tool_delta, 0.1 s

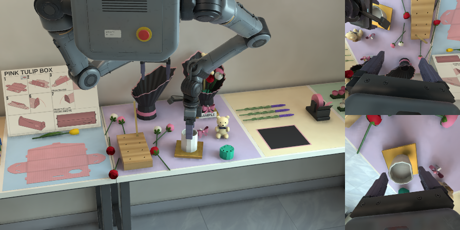R 85 1124 1820, 0 100 1, 12 -1 99, 84. L -64 916 1919, 0 100 0, -100 0 2, 94. Base. Camera 1227, 0 50 87, 100 -1 0

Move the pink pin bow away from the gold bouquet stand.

R491520470500500519496 L500500500 B500500500
